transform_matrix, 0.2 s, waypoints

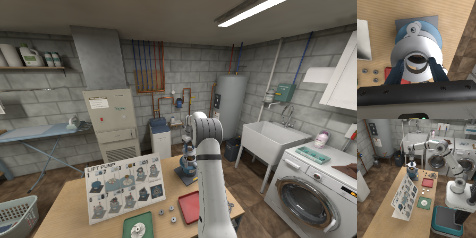R 661 -181 243, 1 1 -100, 24 -97 0, 52. Base. Camera 12 120 780, 87 -29 -39, -32 -95 0
matrix: 0.971 0.241 0.006 0.661 0.241 -0.971 0.006 -0.181 0.007 -0.004 -1.000 0.243; gripper: 0.052
base: 0.000 0.000 0.000

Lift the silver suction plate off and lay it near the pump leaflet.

matrix: 0.971 0.241 0.006 0.633 0.241 -0.971 0.006 -0.140 0.007 -0.004 -1.000 0.250; gripper: 0.042
base: 0.000 0.000 -0.001
